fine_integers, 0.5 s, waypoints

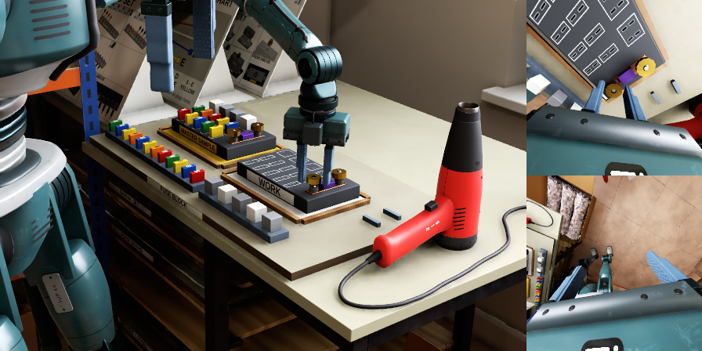R 405 -299 1249, 0 0 -100, 0 -100 0, 110. L 411 339 861, -2 1 -100, 100 -1 -2, 34. Base. Camera 701 -1093 1491, -24 89 -40, 96 26 1
40474,-29945,124899,-31414,0,-5,11000,41136,33852,86101,-22222,-21984,118,3417,0,0,0

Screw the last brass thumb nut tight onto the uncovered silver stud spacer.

40441,-29927,124884,-31415,-4,-11,11000,41114,33837,86055,-14342,-27841,27,3417,11,15,-3
